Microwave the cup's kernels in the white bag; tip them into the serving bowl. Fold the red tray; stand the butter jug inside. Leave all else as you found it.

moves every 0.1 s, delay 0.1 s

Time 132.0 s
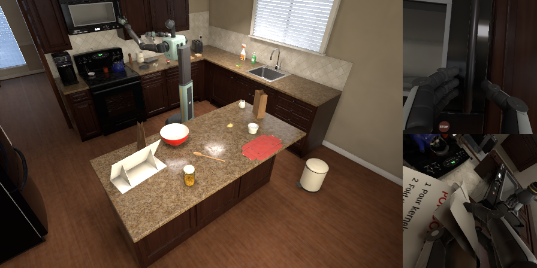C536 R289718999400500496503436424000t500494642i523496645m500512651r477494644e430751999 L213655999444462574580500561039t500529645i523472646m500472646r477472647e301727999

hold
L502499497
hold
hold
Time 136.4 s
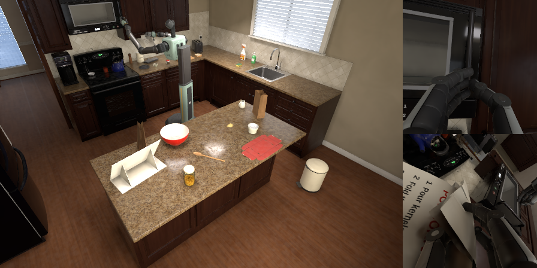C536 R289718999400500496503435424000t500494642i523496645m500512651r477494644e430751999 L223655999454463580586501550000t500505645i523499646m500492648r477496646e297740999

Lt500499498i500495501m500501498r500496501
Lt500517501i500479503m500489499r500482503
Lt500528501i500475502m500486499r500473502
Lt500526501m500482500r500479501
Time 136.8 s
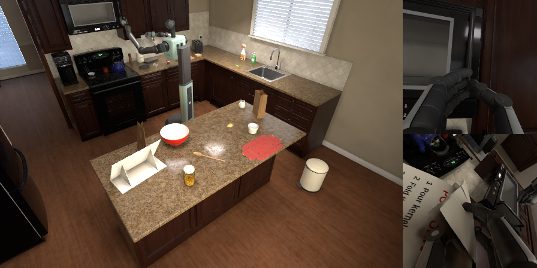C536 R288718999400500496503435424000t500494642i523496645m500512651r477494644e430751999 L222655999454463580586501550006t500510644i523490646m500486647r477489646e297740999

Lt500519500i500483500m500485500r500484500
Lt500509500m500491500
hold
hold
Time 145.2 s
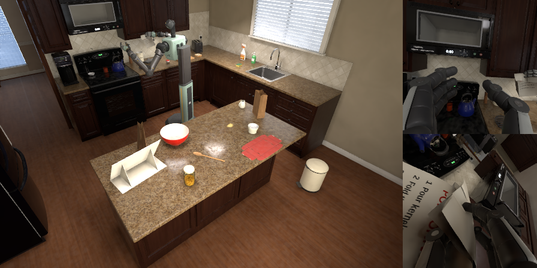C536 R288718999400500496503436424000t500494643i523496645m500511651r477494644e429751999 L248712999448474582585500553046t500533645i523469647m500469647r477469647e329789982

L491479546501499501500t500495499m500503499r500503499
L489475555501499501500t500499500i500501500m500502500r500501500
L490475557501499501500t500497500i500501500m500502500r500502500
L491475556502498501500t500492498i500505499m500505499r500505499
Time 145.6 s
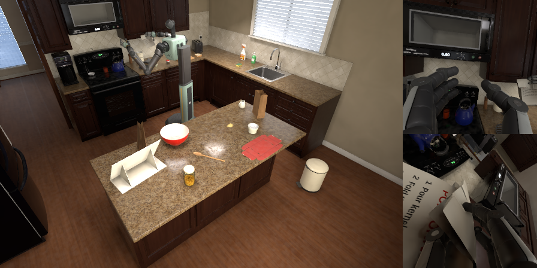C536 R288718999400500496503436424000t500494643i523496645m500511651r477494644e429751999 L243704999448473581584500555041t500530645i523471647m500471646r477471646e321787989

L491475554502498501500t500499500i500501500m500501500r500501500
L491475553502499502500
L490475554
L489475556501499501500
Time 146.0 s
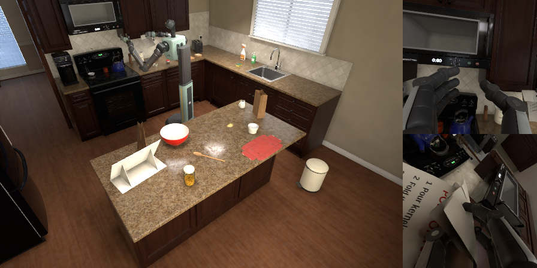C536 R288718999400500496503436424000t500494642i523496645m500511651r477494644e429751999 L238693999447470579583500556037t500528644i523473646m500473646r477473646e312782999

L490475555501498501500t500502500
L490476554502498501500
L490475554
L491475555501499501500
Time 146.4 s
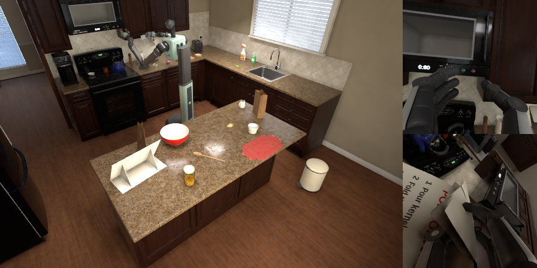C536 R288718999400500496503435424000t500494642i523496645m500511651r477494644e429751999 L233683999446467577582500558039t500529645i523472647m500473647r477472646e304774999

L491475555502498501500
L490476554502498501500
L490476554
L490475555501498501500
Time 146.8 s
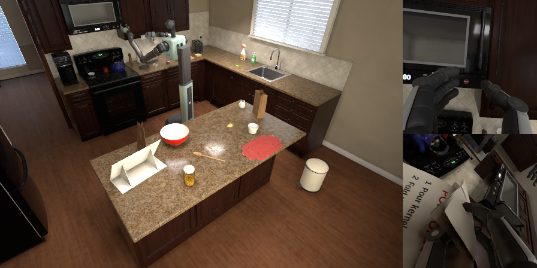C536 R288718999400500496503435424000t500494642i523496645m500511651r477494644e429751999 L228673999445465576581500559039t500530645i523472647m500473647r477472646e302764999

L489475554502498502500
L485476552
L480476549
L478478542
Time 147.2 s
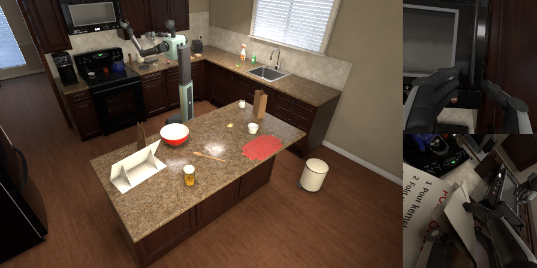C536 R289718999400500496503435424000t500494642i523496645m500511651r477494644e430751999 L221662999444463574580500560039t500530645i523472647m500473647r477472646e300749999

L477481534
L480485525500499500500
L490491511
hold
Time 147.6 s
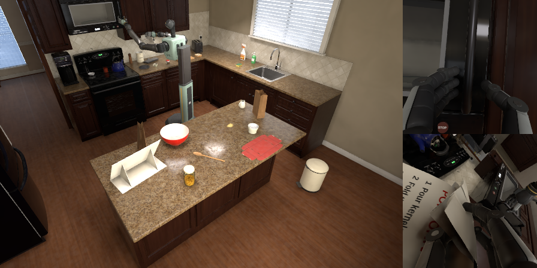C536 R288718999400500496503435424000t500494642i523496645m500511651r477494644e430751999 L212655999444463574580500561039t500530645i523472647m500473647r477472646e300726999

L501499497
hold
hold
hold
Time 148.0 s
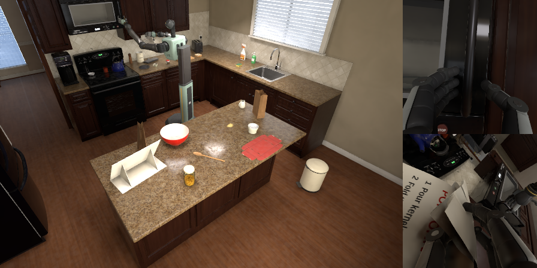C536 R289718999400500496503435424000t500494642i523496645m500511651r477494644e430751999 L212655999444463574579500561039t500530645i523472647m500473647r477472646e301724999

hold
L501499496
L500499496
L500500496
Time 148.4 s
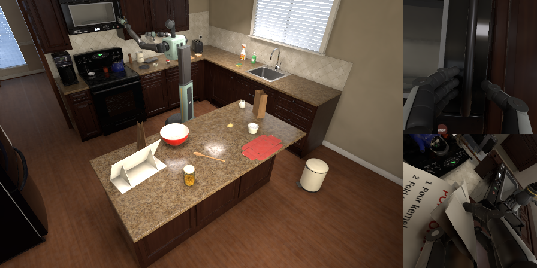C536 R289718999400500496503435424000t500494642i523496645m500511651r477494644e430751999 L211655999443463574579500561039t500530645i523472647m500473647r477472646e301724999

hold
hold
hold
Lt500497500i500503500m500503500r500503500
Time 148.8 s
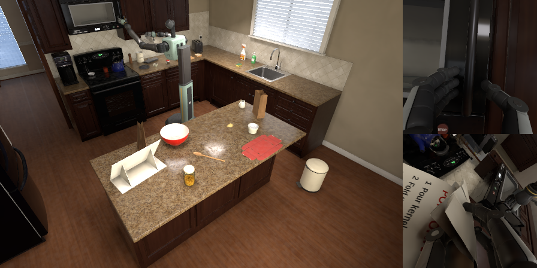C536 R288718999400500496503435424000t500494642i523496645m500511651r477494644e430751999 L211655999443463574579500561039t500530645i523472647m500473647r477472646e301724999

Lt500496500i500505500m500505500r500505500
Lt500496500
Lt500496500i500505500m500505500r500505500
Lt500496500i500505500m500505500r500505500
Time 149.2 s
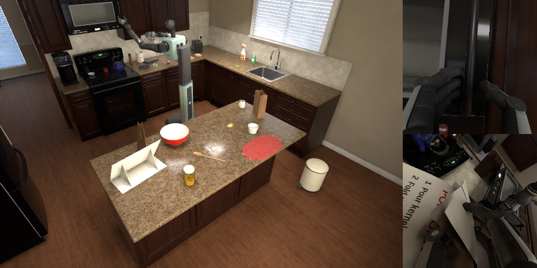C536 R289718999400500496503435424000t500494642i523496645m500511651r477494644e430751999 L211655999443463574579500561032t500526645i523477647m500477646r477477646e301724999

Lt500496500i500505500m500505500r500505500
Lt500496500i500505500m500505500r500505500
Lt500496500i500505500m500505500r500505500
Lt500496500i500501500m500505500r500505500
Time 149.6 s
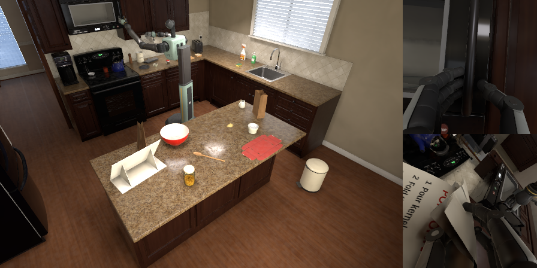C536 R288718999400500496503435424000t500494642i523496645m500511651r477494644e430751999 L211655999443463574579500561022t500522644i523482647m500483647r477482646e301724999

Lt500496500i500499500m500505500r500505500
Lt500496501m500499500r500505500
Lt500496501m500499500r500505500
Lt500496500r500505500
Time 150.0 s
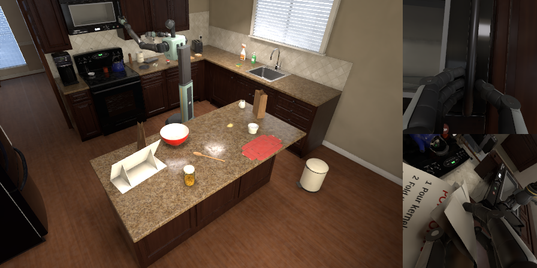C536 R288718999400500496503435424000t500494642i523496645m500511651r477494644e430751999 L211655999443463574579500561016t500518645i523482647m500484647r477488647e300724999

Lt500494500r500505500
Lt500494500r500505500
Lt500495500r500500499
Lt500491495i500506498m500507497r500505497
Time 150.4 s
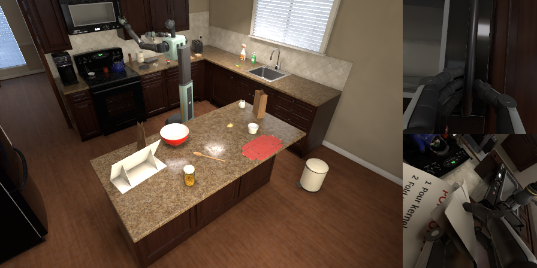C536 R288718999400500496503435424000t500494642i523496645m500511651r477494644e430751999 L211655999444463574579500561013t500513646i523481647m500483647r477492647e301724999

Lt500482490i500512496m500513495r500511495
Lt500475484i500516494m500517493r500516493
Lt500476486r500514494
L502499496i500516495r500512495
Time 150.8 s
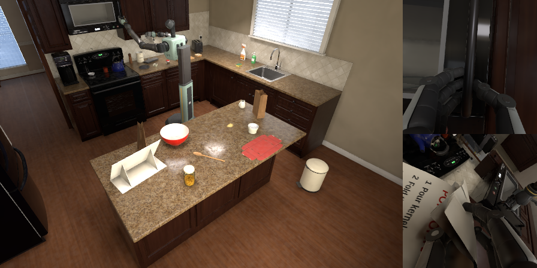C536 R288718999400500496503435424000t500494642i523496645m500511651r477494644e430751999 L211655999444463574579500561007t500510644i523483646m500486646r477495645e301724999

Lr500510495
hold
hold
L501499496
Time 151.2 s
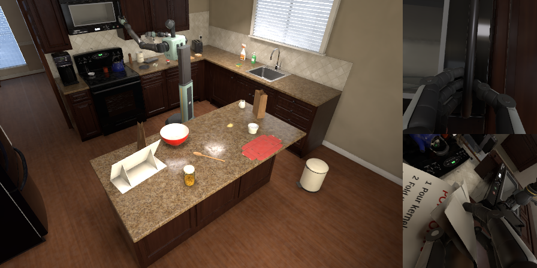C536 R288718999400500496503435424000t500494642i523496645m500511651r477494644e430751999 L211655999444462573579500561007t500510644i523483646m500486646r477496645e301724999

hold
L503499491499501500500
L507499486500502500500
L511499480500504500500
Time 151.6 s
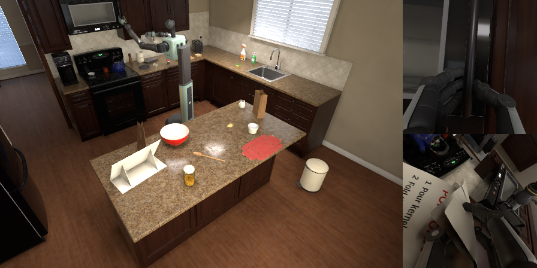C536 R288718999400500496503435424000t500494642i523496645m500511651r477494644e430751999 L212655999444463574580500560007t500510644i523483646m500486646r477496645e300725999

L514499473500505500500
L518499465500506500500e492522481
L521498459500507500500
L522498453499509500500i500516494m500510497r500508497
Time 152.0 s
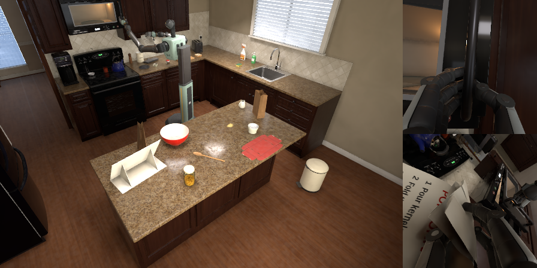C536 R289718999400500496503435424000t500494642i523496645m500511651r477494644e430751999 L218655999450462578584500554000t500503640i523489645m500491644r477502642e298734999

L522500450499511500500t500485491i500506498m500512496
L521500450500511501500
L519500452500511501500t500485491r500500501
L517499451500511500500m500513495
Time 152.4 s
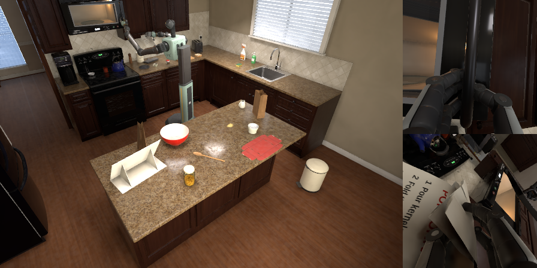C536 R289718999400500496503435424000t500494642i523496645m500511651r477494644e430751999 L228655999462463585591500541000t500501640i523494643m500489645r477508640e295743999

L515499451500510500500t500485491i500505498m500514495e491503471
L514499450500510500500r500500501
L512499448500510501500i500505498
L510499448501510501500t500484491m500515495
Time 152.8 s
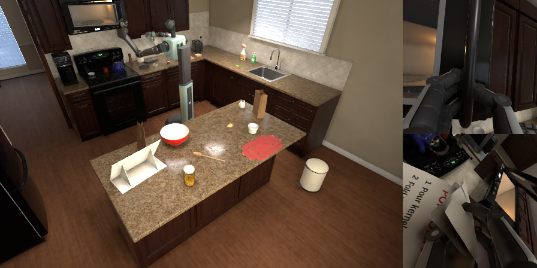C536 R289718999400500496503435424000t500494642i523496645m500511651r477494644e430751999 L235655999475463589596500527000t500500640i523495643m500489645r477508640e291745999

L509499448501511500500t500484490i500505498
L507499449500511500500
L506499448500510500500t500483489i500506498m500516494e493491456
L504499448500510500500e495490445
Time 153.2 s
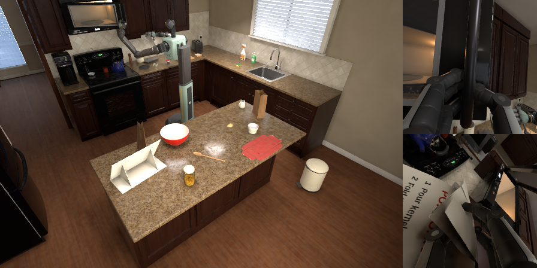C536 R289718999400500496503435424000t500494642i523496645m500511651r477494644e429751999 L239655999488463592599500512000t500500640i523495643m500489646r477509640e288743999

L503500447500510501500e499489443
L501500447500510501500e502485445
L500500449500510500500r500499501e503480449
L498500450500510500500i500504498e507477451
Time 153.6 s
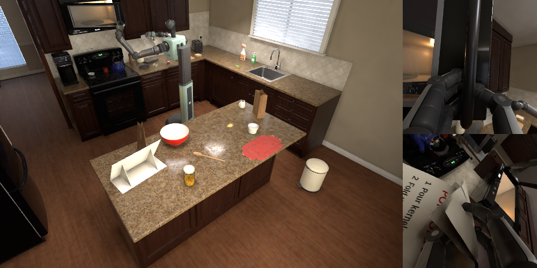C536 R289717999400500496503436424000t500494642i523496645m500511651r477494644e429751999 L241655999502463593600500498000t500500640i523496643m500489646r477509640e287739999

L496500452500510500500e508471456
L495500453500510500500t500482488e509464459
L495500457500509500500e511462463
L494501465500507500500i500503499e511464472
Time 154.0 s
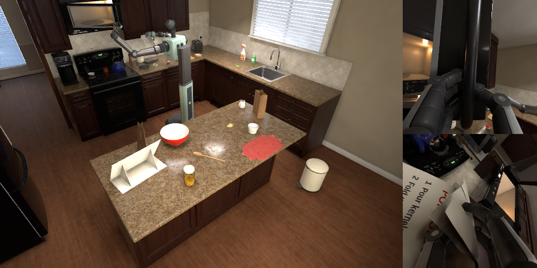C536 R289717999400500496503436424000t500494642i523496645m500511651r477494644e429751999 L240655999515463592599500484000t500500640i523497643m500489646r477509640e290728981

L495501474500505500500
L497501487
L498501497
hold
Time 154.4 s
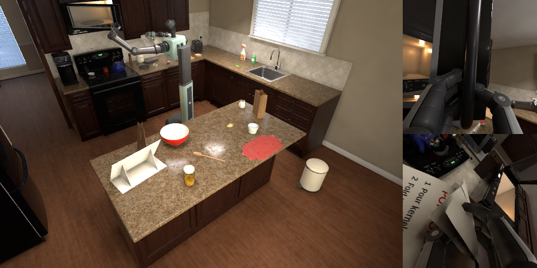C536 R289717999400500496503436424000t500494642i523496645m500511651r477494644e429751999 L239655999520463591598500478000t500500640i523497643m500489646r477509640e294717972

Lr500499502
L501500500
hold
hold
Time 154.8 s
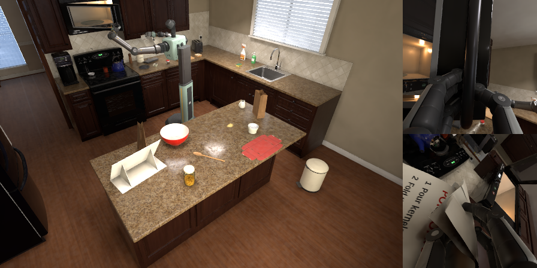C536 R288718999400500496503436424000t500494642i523496645m500511651r477494644e429751999 L239655999520463591598500478000t500500640i523497643m500489646r477510640e294717972

L500500500t500481488
Lm500517493
L502499500t500481487
hold
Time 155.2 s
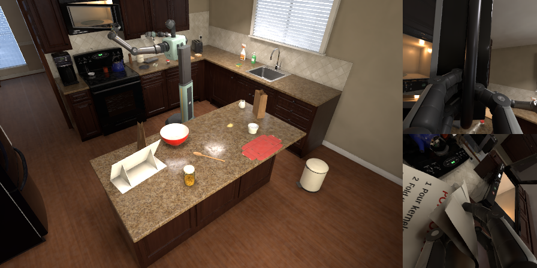C536 R289717999400500496503436424000t500494642i523496645m500511651r477494644e429751999 L239655999520463591598500478000t500500640i523497643m500489646r477510641e294717972

Lt500482487i500504499m500516494
Lt500483487
Lt500490492i500502499m500509497r500499501
Lt500500498i500500499m500499500r500499500
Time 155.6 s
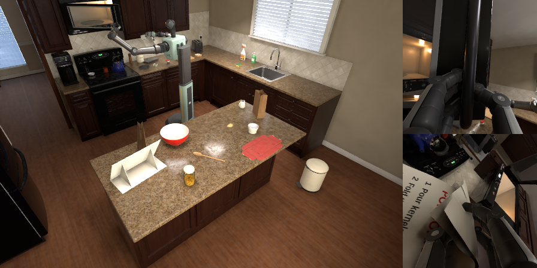C536 R288717999400500496503436424000t500494642i523496645m500511651r477494644e429751999 L240655999520463591598500478000t500499640i523497644m500488647r477510641e294717972

L501500501t500503500i500499500m500497501
Lt500503499i500499500m500496501
Lt500502499i500499500m500496501r500498500
L503499500i500498500
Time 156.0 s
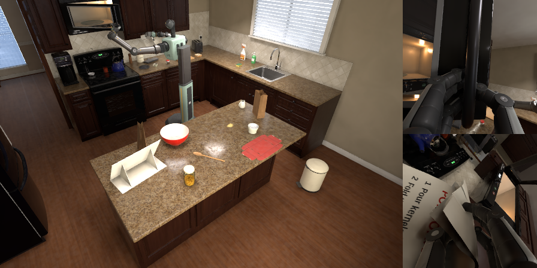C536 R288718999400500496503436424000t500494642i523496645m500511651r477494644e429751999 L239655999520463591598500478000t500503640i523496644m500487647r477509641e294717972

Lt500503500i500496500m500494500r500495500
R502499500 Lt500511503i500490501m500491500r500485503
Lt500517504i500486502m500487499r500476505
Lt500518504i500484502m500489500
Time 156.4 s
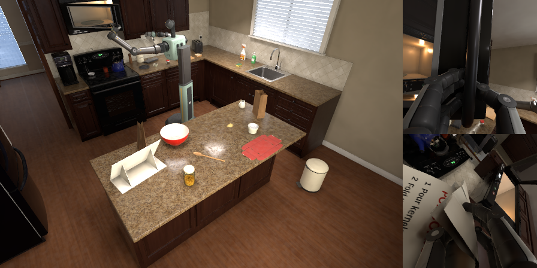C536 R288718999400500496503436424000t500494642i523496645m500511651r477494644e429751999 L239655999520463591598500478011t500509641i523489644m500480647r477501642e294717972

Lt500516503i500484502m500490500r500478504
Lt500514501i500485501m500491500r500481502
Lt500511501r500485501
Li500495500m500497500
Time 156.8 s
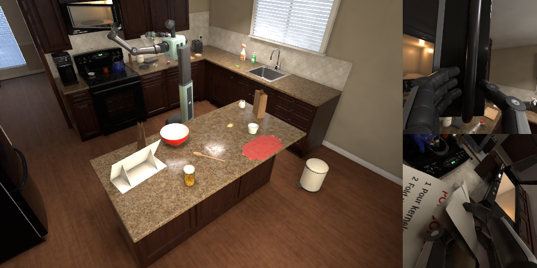C536 R288718999400500496503436424000t500494642i523496645m500511651r477494644e429751999 L239655999520463591598500478042t500527644i523471646m500468647r477475646e294717972

Li500499500
Li500501500m500502500
hold
Lm500502500
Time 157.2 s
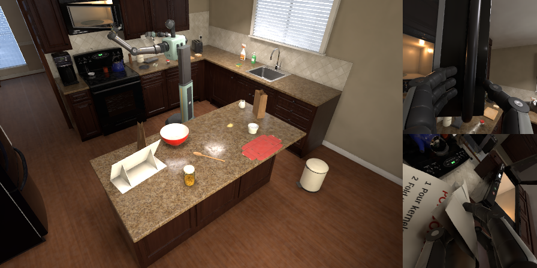C536 R288718999400500496503436424000t500494642i523496645m500511651r477494644e429751999 L239655999520463591598500478048t500532645i523468646m500466646r477469646e294717972

hold
Lm500501500
hold
hold
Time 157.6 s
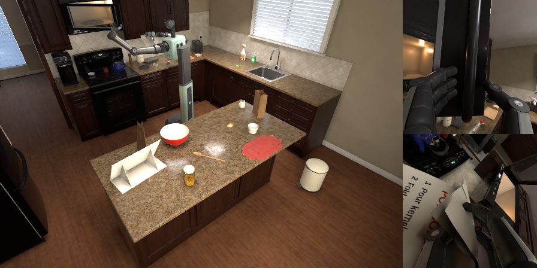C536 R288718999400500496503436424000t500494642i523496645m500511651r477494644e429751999 L239655999520463591598500478047t500532645i523469646m500468647r477469646e294717972

hold
L504499502
L505499503
hold
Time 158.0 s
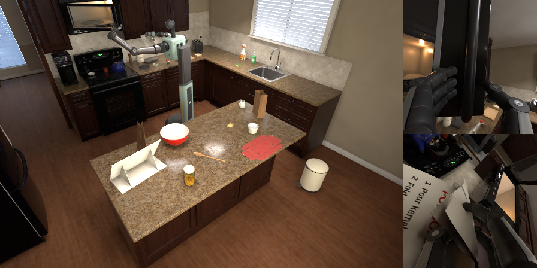C536 R288718999400500496503436424000t500494642i523496645m500511651r477494644e429751999 L239655999520463591598500478046t500532645i523469646m500468647r477469646e294717972

hold
hold
L496509480
L491520461500498501500e517488474
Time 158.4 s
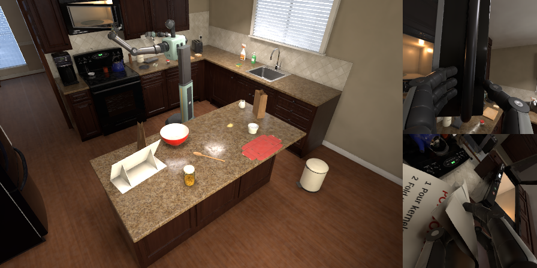C536 R288718999400500496503436424000t500494642i523496645m500511651r477494644e429751999 L239655999521463591597500478046t500532645i523469646m500468647r477469646e294718972

L495521465500496501500
L503520484499495500500
L505518497499493499500
L505519500499493499500e502536500
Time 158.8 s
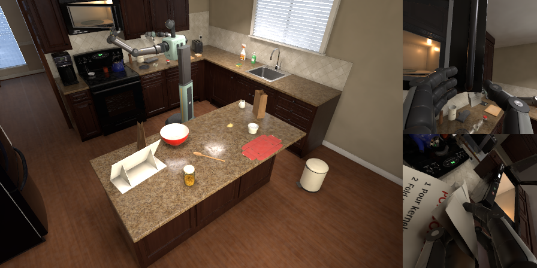C536 R288717999400500496503436423000t500494642i523496645m500511651r477494644e430751999 L237664999514463592599500484046t500532645i523469646m500468647r477469646e299718964

L505518499499493500500e506534497
L506516497499493501500e507531500
L508519498499491500500
L510524501498489500500
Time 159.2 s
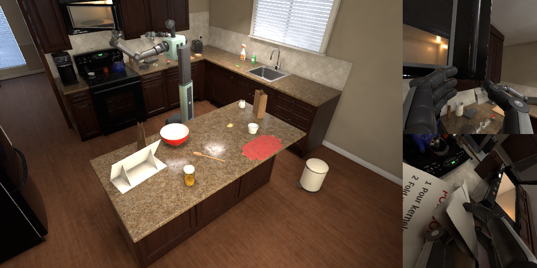C536 R288718999400500496503436424000t500494642i523496645m500511651r477494644e429751999 L237673999504465594600499496046t500532645i523469646m500468647r477469646e300734964

L510527503498487500500
L510527505498487500500
L512535508498484500500
L516547511497478500500
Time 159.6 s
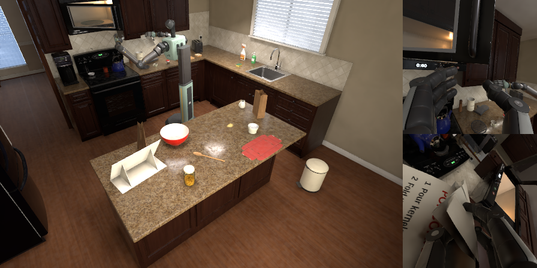C536 R288718999400500496503436424000t500494642i523496645m500511651r477494644e429751999 L240686999485468594599499516046t500532645i523469646m500468647r477469646e306755967

L518556512496474499500
L519556512496474499500
L515540509497481500500
L507517504499492500500
